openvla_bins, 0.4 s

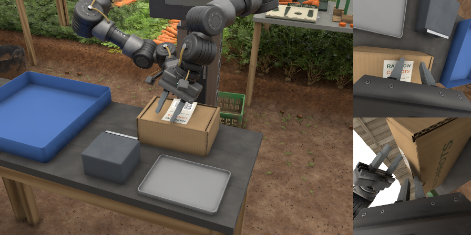R 22 -62 1127, 27 74 -62, 11 62 78, 12. L -30 -13 1042, -42 79 44, -85 -51 12, 40. Base. Camera 671, 1 -84 -55

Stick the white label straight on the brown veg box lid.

138 115 152 129 127 126 28 128 127 128 128 128 128 93 128 128 128
